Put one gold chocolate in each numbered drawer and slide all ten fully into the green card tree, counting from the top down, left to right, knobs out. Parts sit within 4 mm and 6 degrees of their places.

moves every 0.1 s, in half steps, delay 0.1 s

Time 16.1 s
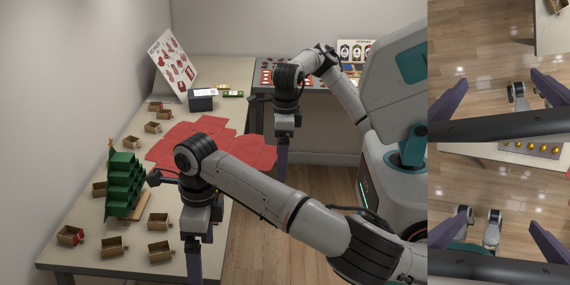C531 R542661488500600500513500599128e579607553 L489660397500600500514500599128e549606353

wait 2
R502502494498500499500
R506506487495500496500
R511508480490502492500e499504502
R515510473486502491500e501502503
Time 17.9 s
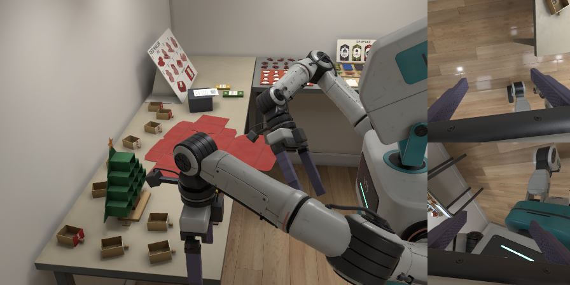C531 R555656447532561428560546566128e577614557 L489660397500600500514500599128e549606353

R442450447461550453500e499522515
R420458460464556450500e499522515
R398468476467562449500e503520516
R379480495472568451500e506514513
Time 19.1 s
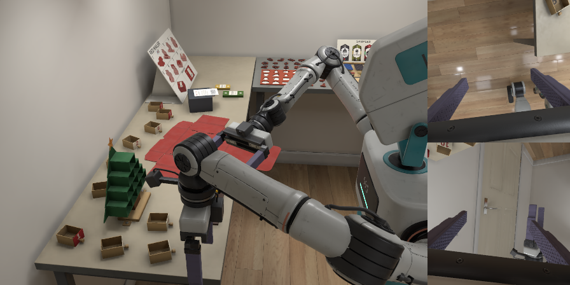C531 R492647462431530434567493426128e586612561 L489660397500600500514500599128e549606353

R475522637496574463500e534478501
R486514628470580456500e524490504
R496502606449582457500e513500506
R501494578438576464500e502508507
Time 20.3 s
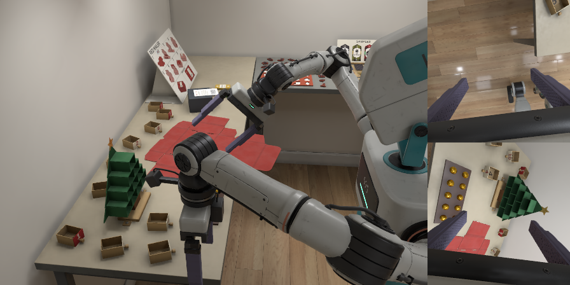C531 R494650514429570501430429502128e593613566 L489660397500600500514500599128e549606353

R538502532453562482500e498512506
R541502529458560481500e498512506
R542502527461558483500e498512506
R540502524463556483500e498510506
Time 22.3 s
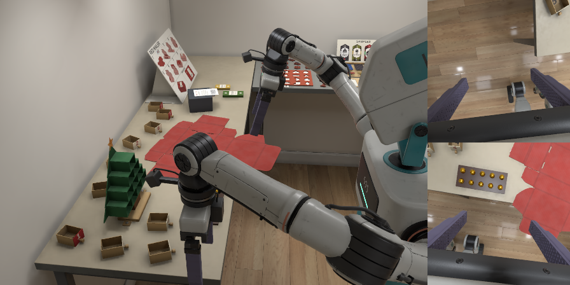C531 R528649531474597503513500599128e594622571 L489660397500600500514500599128e549606353

hold
hold
L502500501500500500460
L509496503501500504460
L523488506501500509460
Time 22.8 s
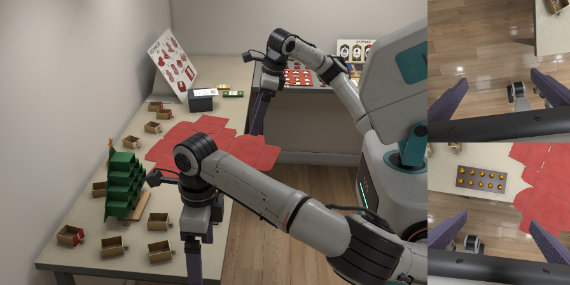C531 R527649531474597503514500599128e594622571 L489660397500600500514500599128e549606353

L545476511503500516500
L562468517504500520460
L569464519504500525500
L568466519504500525500e558484460
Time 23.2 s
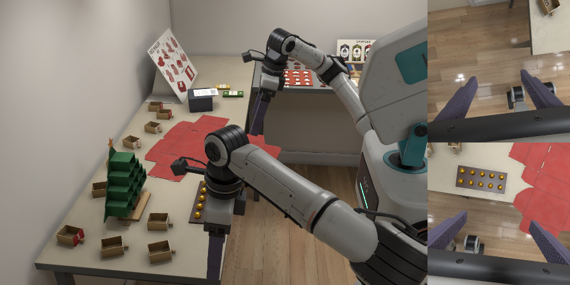C531 R527649531474597503514500599128e594622571 L498655399489599501513500599088e557604345

L552474515503500516500e544488475
L533486509501500509500
L513494504
R500500500
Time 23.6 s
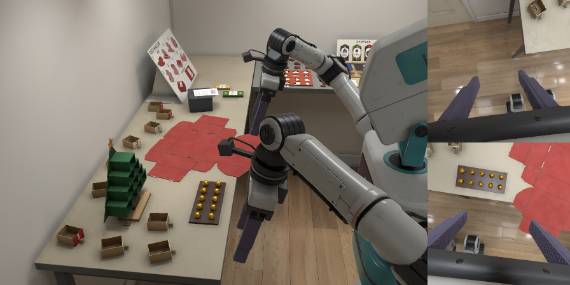C531 R528649531474597503514500599128e594622571 L510650402474597503513500599080e567601339

hold
hold
B501500498
B504500492
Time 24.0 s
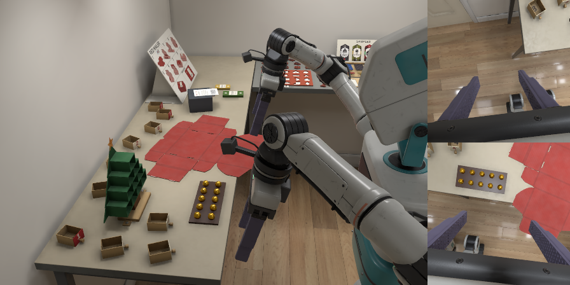C531 R528649531474597503514500599128e594622571 L510649403474597503513500599080e567601339

B507500484
B512500475
R501500503 B516499467
B519499459
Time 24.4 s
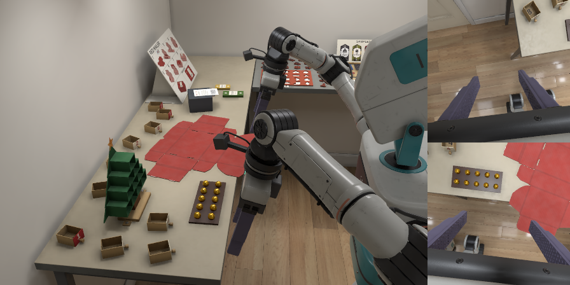C531 R529649536474597505518500598128e597622573 L506649408475597504518500598080e559601342

L499500504 B522499452
B526499446
B529499440
L497502501500502500500 B531498434
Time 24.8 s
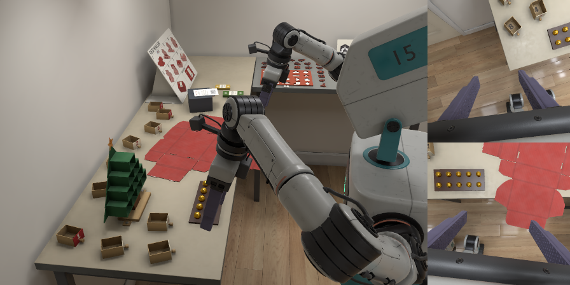C531 R534649551475597508532500595128e606623577 L492649428475597508532500595080e536601354

R502500501 B533498429
B535497425
B537497422
B538497420
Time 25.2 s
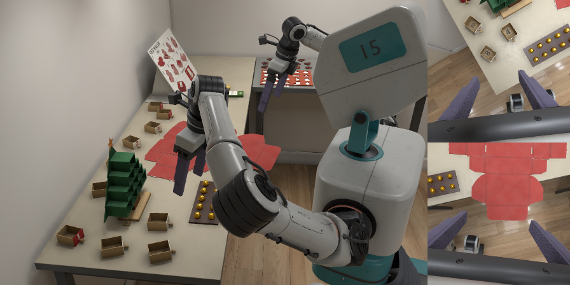C531 R545649571478597513551500586128e622623581 L478649459478597513552500586080e505601378

B538497418
L502500501 B538497418
B538497419
B537498420
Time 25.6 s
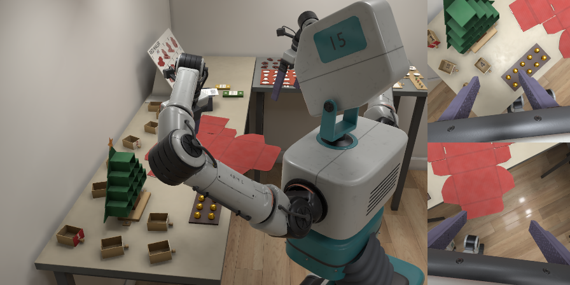C531 R563649591481597518571500571128e640623582 L470649499482597518571500570080e477601414

B536498422
B535498426
L500498500 B533497430
B531498434
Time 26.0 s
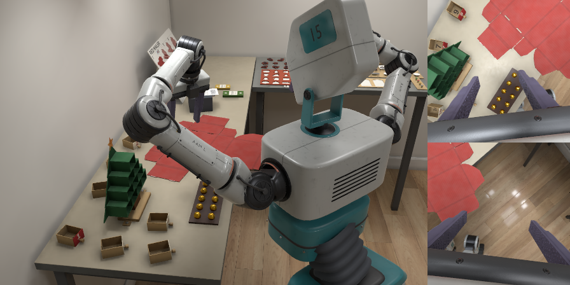C531 R584649605486597522586500552128e657623578 L473649538487597522586500551080e459601454

B528498440
B525499446
R500500500 L499500497 B522499453
B519500461
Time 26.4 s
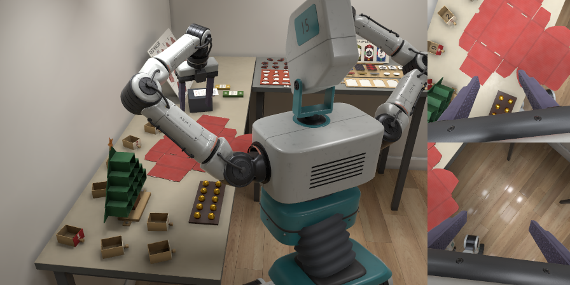C531 R603649612491597524594500535128e669623573 L481649567491597524594500534080e451601487

R498500499 B515500469
B511500476
B507499484
R498500499 L499500497
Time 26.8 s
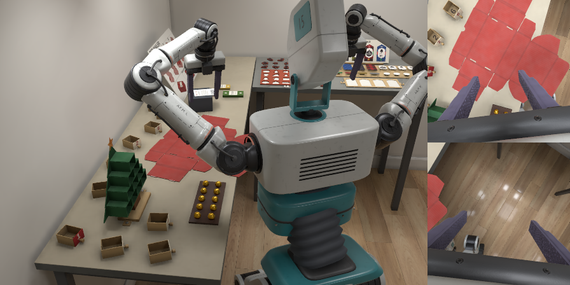C531 R613649615493597525597500525128e675623569 L487649582493597525597500525080e450601505

B501500502
B501501510
B501500517
B501500525
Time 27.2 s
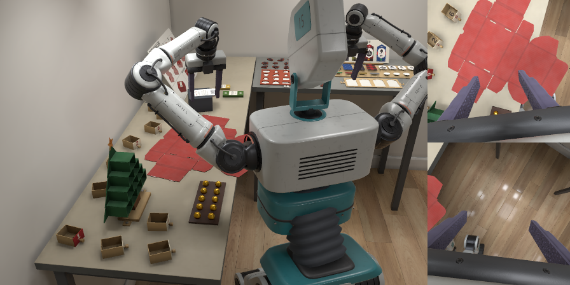C531 R612649616493597525597500525128e675623570 L487649583493597525597500525080e449601506

R500500500 L500500500500498500500 B502500533
L498500499 B502500541
R497500501 B503500548
B503500554
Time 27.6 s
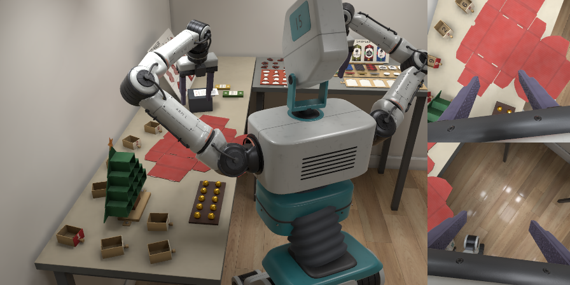C531 R600649620491597524594500535128e667622581 L478649575491597524594500535080e449601495

B503500560
L499500497 B503500565
B504501569
R497500501 B504501573
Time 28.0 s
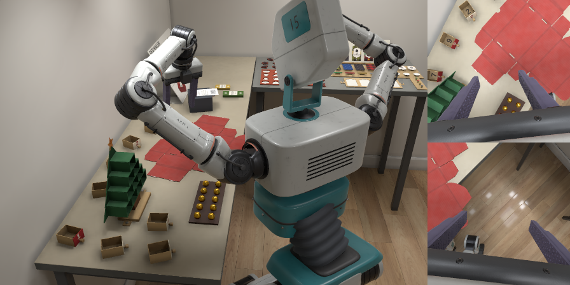C531 R576649626487597522586500551128e649622598 L464649559487597522586500551080e450601475

R497500501 B504500577
R500500500500498500500 B504500580
B504500582
B504500582
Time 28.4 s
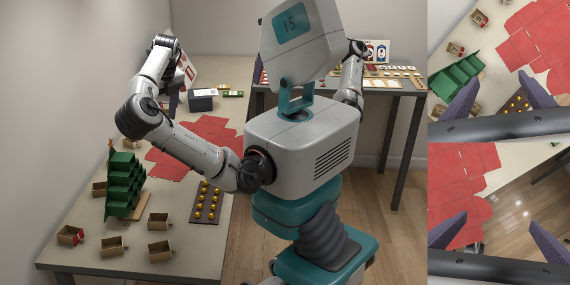C531 R544649626482597518572500570128e621622616 L451649535482597518572500570080e456602450

B504500582
B505501582
B505501581
B504500578
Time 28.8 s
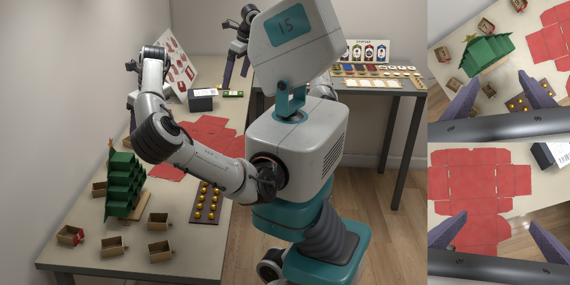C531 R511649618478597513552500586128e588622627 L444649506478597513552500585080e470602425

B503500575
B503500572
B504500568
L500500500500500500500 B504500562
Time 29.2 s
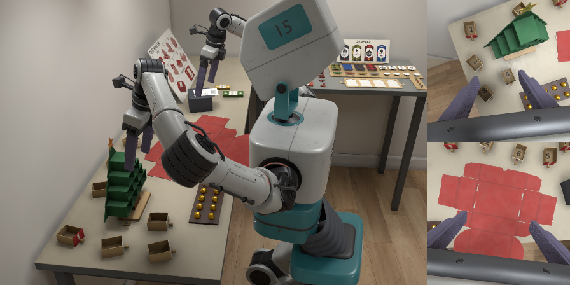C531 R484649603476597508531500595128e556622630 L444649479475597508531500595080e488602406

L499500502 B503500556
B502500550
B502500544
R502500501 B502500537
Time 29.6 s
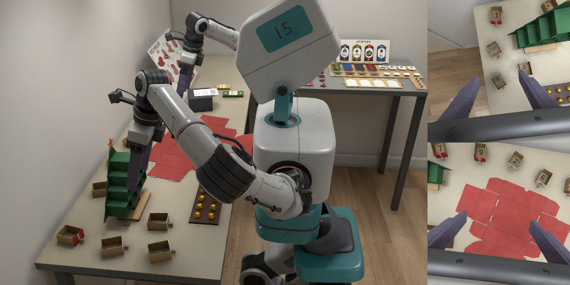C531 R465649588475597503513500599128e532622627 L447649459474597504514500599080e504602395

B502500530
B501500522
L499500502 B501500513
R501500503500502500500 B501500506
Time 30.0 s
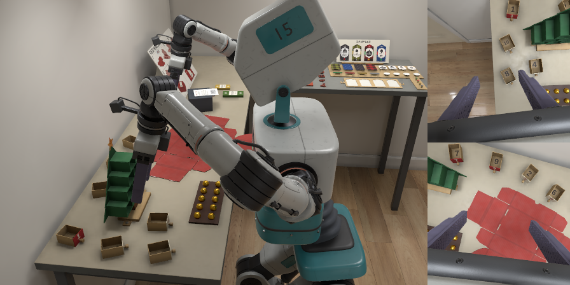C531 R457649578474597501504500600128e519622624 L451649449474597501504500600080e513602390

B505500510
B512501521
B517501529
B514500524
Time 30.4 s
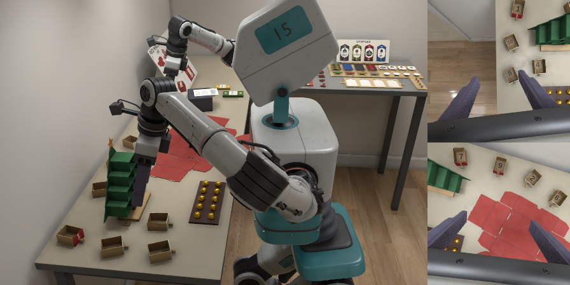C531 R452649575474597500501500600128e512623622 L451649445474597500501500600080e515601388

R500500500
hold
hold
hold
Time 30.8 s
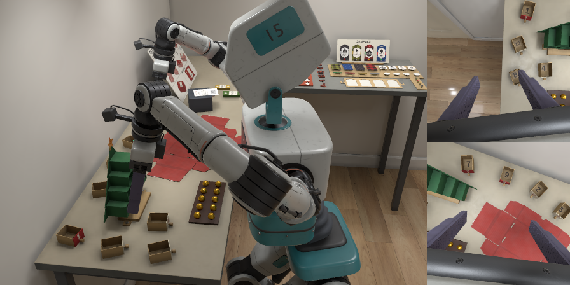C531 R445649570475597499497500600128e503622620 L449649440474597499496500600080e516601387

hold
hold
R487506500501500498460 L500500500500500500460
R471516499501498496460 L500500500500500500460
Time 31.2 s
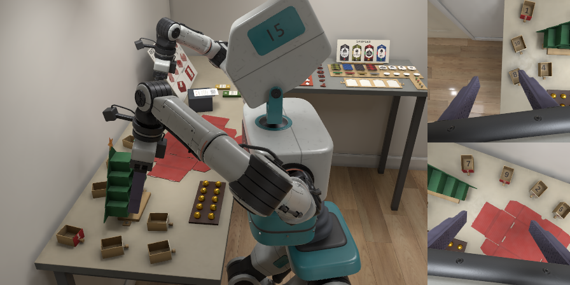C531 R445649570474597499497500600128e503622620 L449649440474597499496500600080e516601387

R449534489500496494460 L500500500500500500460
R431550481501494492500 L500500500
R419562471501494492460 L498500499500500500468
R416566461501494492461
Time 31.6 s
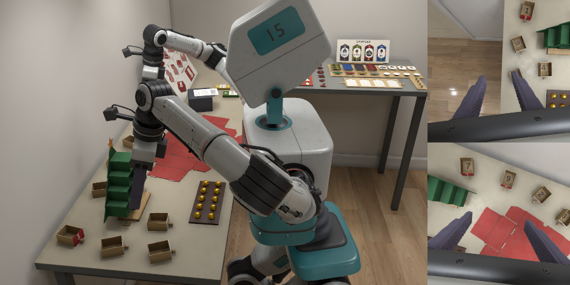C531 R434656568479598499494500600096e496623616 L449649440474597499496500600041e516601387

R418568455501492492500e439506443
R422572450501492492500
R431574443501494492500
R438576435501494492500
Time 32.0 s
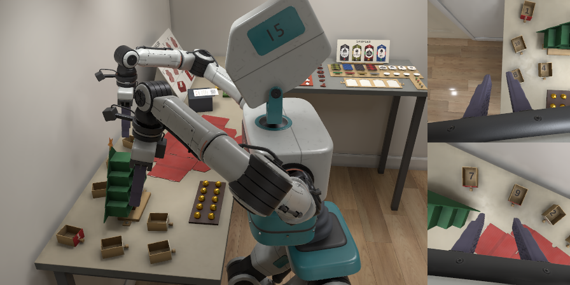C531 R417671559487599499488500599057e482625604 L449649440474597499496500600031e516601387

R444574428503492492500
R452574425503492492500
R462570424501494492500
R472562427501494492500
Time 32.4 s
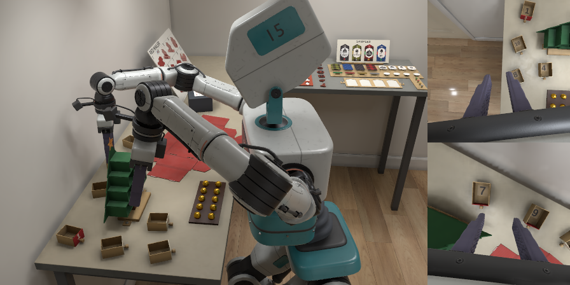C531 R405687544495600500483499599057e470632585 L449649440474597499496500600031e516601387

R481546445
R488528466501498498500
R494512485
hold
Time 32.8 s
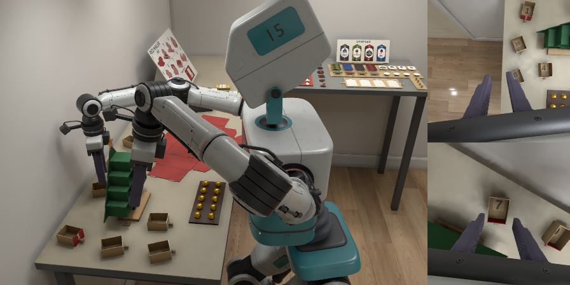C531 R400698532500600500480500598057e464638570 L449649440474597499496500600031e516601387

hold
hold
hold
R499510502e501498503
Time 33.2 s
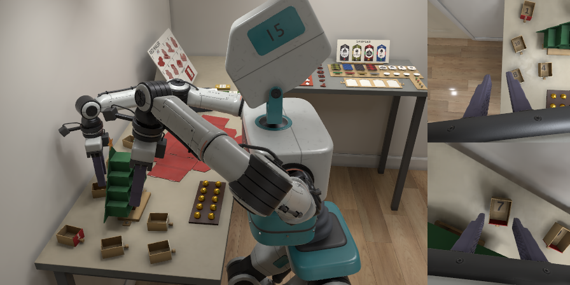C531 R400698531500600500480500598057e464638570 L449649440474597499496500600031e516601387

R499524502
R499540502498498499500
R500550500
R500544500
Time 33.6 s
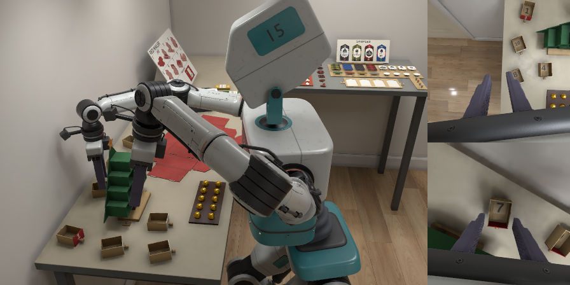C531 R400703531500600500480500598057e464640570 L449649440474597499496500600031e516602387

R500530500
R500514500
R500506500
hold
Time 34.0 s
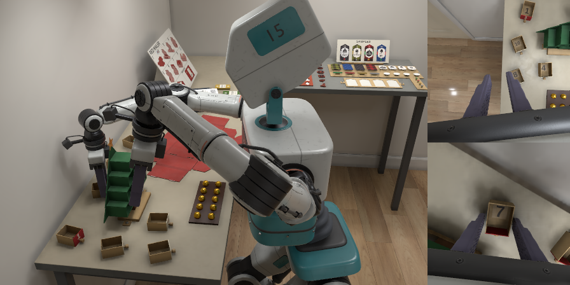C531 R400710531500600499479501598057e464643571 L449649440474597499496500600031e516602387

hold
R500500500500500500497
R500500500500500500496
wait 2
R500500500500500500497
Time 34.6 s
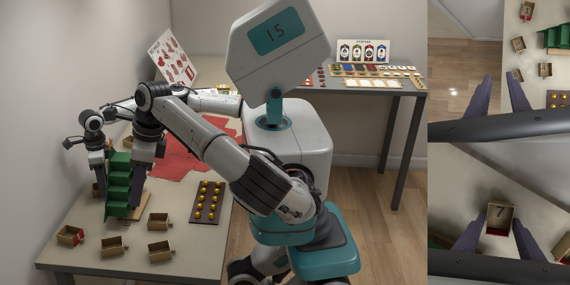C531 R400711531500600499479501598053e464644571 L449649440474597499496500600031e516602387

hold
R500500500500500500497
hold
R500500500500500500497
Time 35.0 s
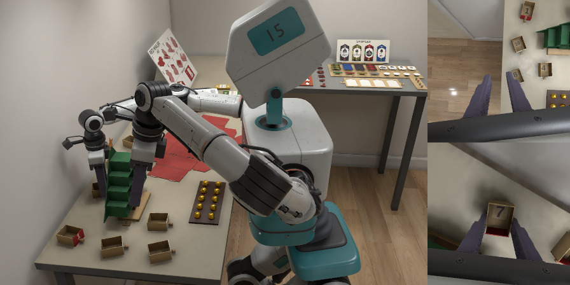C531 R400711531500600499479501598047e464644571 L449649440474597499496500600031e516602387

hold
R500498500
R500488500
R502474501
R506456506500502500500
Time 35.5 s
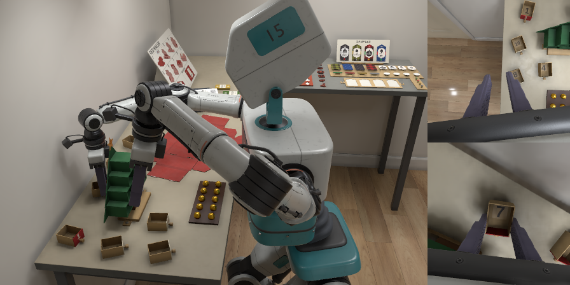C531 R400709531500600499479501598045e464643571 L449649440474597499496500600031e516602387

R509438516500504500500e509464516
R517418525500506500500e513452523 L502500501
R522406529500506500500
R525400532500506500500
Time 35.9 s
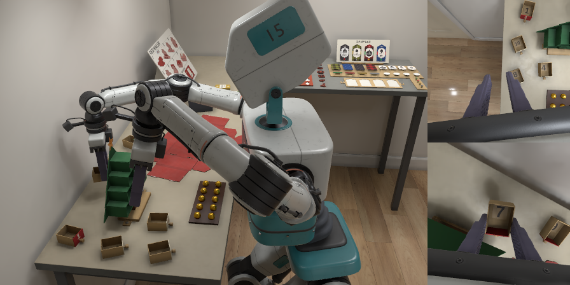C531 R403694535500600499483500598045e466636575 L449649440474597499496500600031e516601387

R527400532501506498500
R533400528501508498500
R541404522500508500500e526452524
R558416509500508500500e530454529
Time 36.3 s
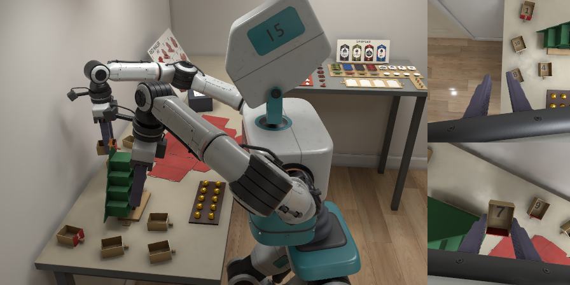C531 R410672542500600499488501599045e470626580 L449649440474597499496500600031e516601387

R575430498501510498500e535452533 L500500500
R587452479501510498500e537456534
R596474465501510498500e533468532
R599496455501508498500e525482527
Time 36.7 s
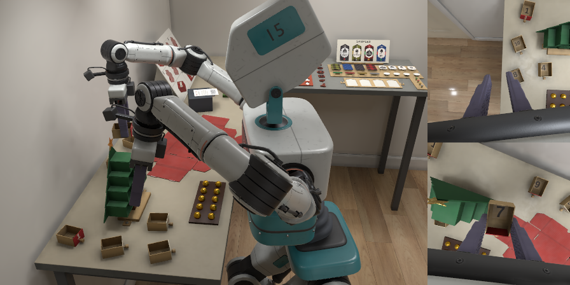C531 R427658540499600500495500600045e478616588 L449649440474597499496500600031e516601387

R598506449499506497500e519488519
R594516445499508497500
R593526445499508497500
R582542443499508497500
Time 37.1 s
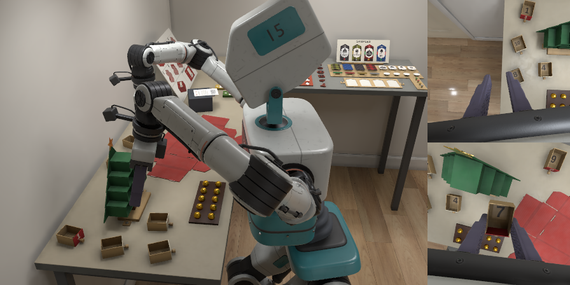C531 R447660529499600500501500600045e482612593 L449649440474597499496500600031e516602387

R570558443498508499500
R551578448499508497500e486506485
R532592456499508497500e475524481
R510602463499508497500
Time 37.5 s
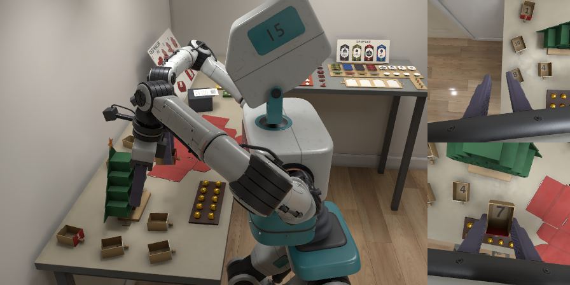C531 R461674518499600501507499600045e481612591 L449649440474597499496500600031e516601387

R498604470498508499500
R492596474498508499500
R491586478
R493562483500504500500
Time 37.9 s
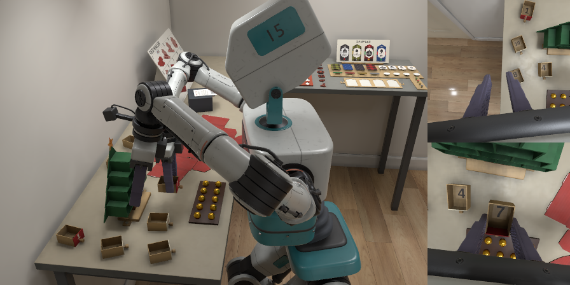C531 R461696512500600500513500599045e474621586 L449649440474597499496500600031e516602387

R495536490
R497516497
hold
hold
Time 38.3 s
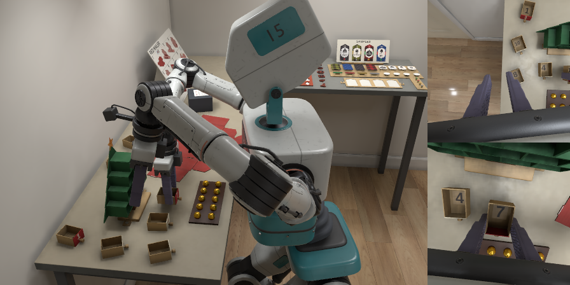C531 R460703510500600500514500599045e471625583 L449649440474597499496500600031e516602387

hold
hold
R500512500
R500524500499500502500
R502528501e496508499
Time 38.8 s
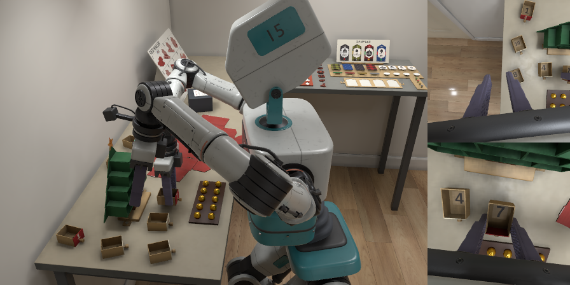C531 R460705510500600500514500599045e471626583 L449649440474597499496500600031e516602387

R502522501e498504499
R500514500e498502499
R500506500500500500511
R500502500
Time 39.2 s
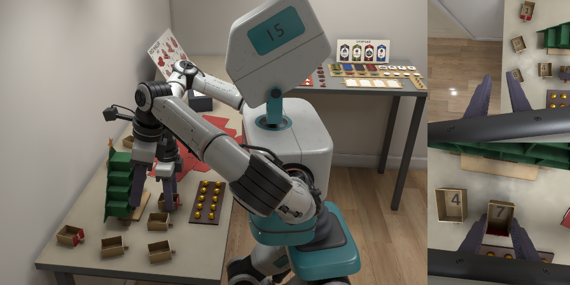C531 R460709510499600500514500599045e471627583 L449649440474597499496500600031e516601387

hold
hold
hold
hold
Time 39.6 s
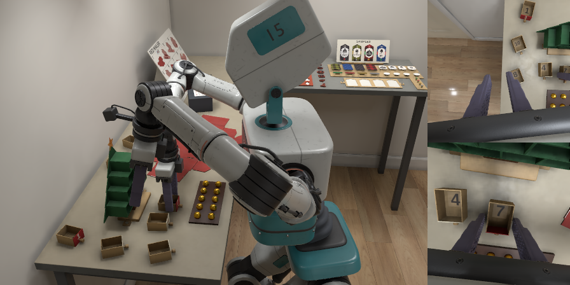C531 R460709510499600500514500599056e470627583 L449649440474597499496500600031e516601387

R500498500
R500484500
R500470500500498500500
R504468501500488500500
R505474504500478500500
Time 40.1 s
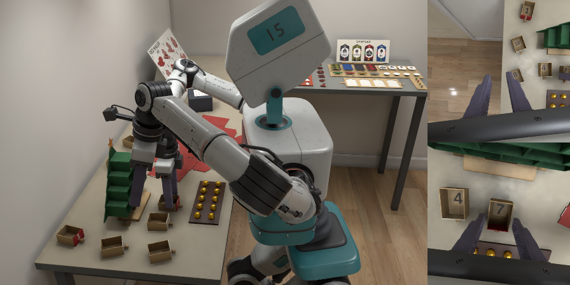C531 R460705510499600500512500599056e471626583 L449649440474597499496500600031e516601387

R508480507500470500500
R510484508500464500500
R513488506500462500500
R513492506501462498500
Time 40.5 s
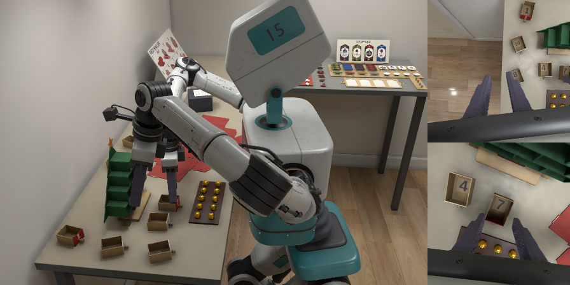C531 R462701511499600499488500599056e472625585 L449649440474597499496500600031e516601387

R510492508501462498500e504500508
R510494508500462500497e506498508
R511494506500462500496
R511494506500462500500
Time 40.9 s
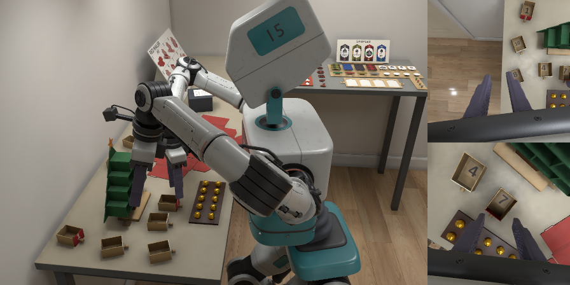C531 R464699513500600499460500592056e473625587 L449649440474597499496500600031e516602387

R510494508500462500500
R510496508500460500497
R511496506500460500500
R511496506502462501497
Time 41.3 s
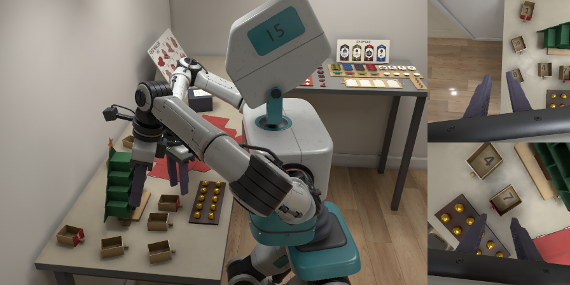C531 R467698514500600499435501576049e473627589 L449649440474597499496500600031e516602387

R511494506502462501500
R511494506500462500497e503500509
R512496508500462500500e503502509
R512496508500462500497e504502508
